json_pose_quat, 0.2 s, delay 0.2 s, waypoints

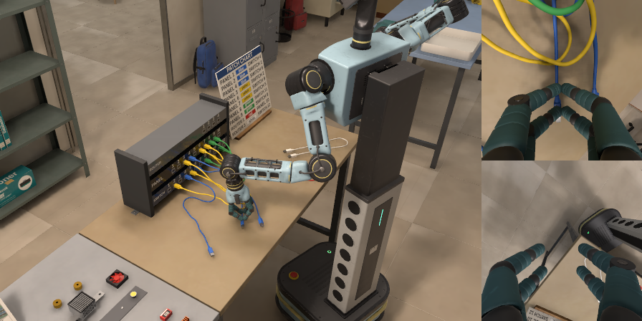R 268 -422 230, 0 0 -100, -81 59 0, 44, tips 19 -30 131, 19 30 131, -19 30 131, -19 -30 131. L 122 443 31, -11 -15 -98, -61 -77 19, 0, tips 19 6 130, 19 -8 130, -19 -6 129, -19 7 129. Base. Camera -889 1259 1219, 63 -50 -59, -62 -78 0
{"right": {"position": [0.268, -0.422, 0.230], "rotation": [0.001, -0.453, 0.892, 0.001], "gripper": 0.044, "thumb": [0.019, -0.030, 0.131], "index": [0.019, 0.030, 0.131], "middle": [-0.019, 0.030, 0.131], "ring": [-0.019, -0.030, 0.131]}, "left": {"position": [0.122, 0.443, 0.031], "rotation": [0.091, 0.940, -0.326, -0.029], "gripper": 0.000, "thumb": [0.019, 0.006, 0.130], "index": [0.019, -0.008, 0.130], "middle": [-0.019, -0.006, 0.129], "ring": [-0.019, 0.007, 0.129]}, "base": [0.000, 0.000, 0.000]}

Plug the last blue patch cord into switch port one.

{"right": {"gripper": 0.046, "index": [0.019, 0.031, 0.131]}, "left": {"position": [0.124, 0.447, 0.026], "rotation": [0.088, 0.941, -0.327, -0.029], "thumb": [0.019, 0.005, 0.130], "index": [0.019, -0.005, 0.129], "middle": [-0.019, -0.003, 0.128], "ring": [-0.019, 0.003, 0.128]}}
